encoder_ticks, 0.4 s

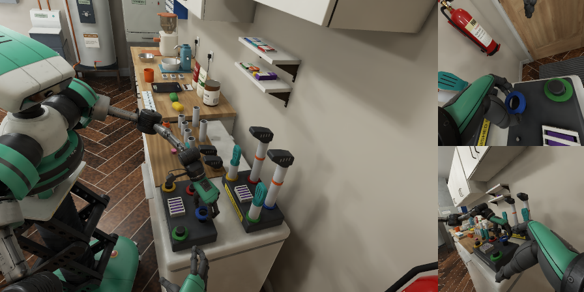R joints 47 42 -19 50 128 -95 -38, 516 -286 178, -35 82 -45, 71 55 45, 96, tips 15 -12 123, 21 106 124, 4 106 125, -13 107 122, -28 104 102. L joints 71 19 -69 82 55 -64 19, 572 -42 110, 0 1 -100, -77 64 0, 49, tips 15 -13 124, 24 -77 125, 6 -77 125, -10 -43 56, -22 -42 51. Torso joints 296. Base. Camera 551 -627 857, 6 80 -60, 99 2 12
2585,2522,1830,2619,3506,963,1615,96,15,-12,123,21,106,124,4,106,125,-13,107,122,-28,104,102,2858,2267,1266,2977,2673,1319,2259,49,15,-13,124,24,-77,125,6,-77,125,-10,-43,56,-22,-42,51,296,0,0,2048

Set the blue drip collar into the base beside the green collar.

2585,2522,1830,2620,3506,963,1615,96,15,-12,123,21,106,124,4,106,125,-13,107,122,-28,104,102,2849,2267,1262,2974,2664,1331,2259,34,16,-28,122,23,-70,124,6,-70,123,-10,-42,56,-21,-42,51,296,0,0,2048
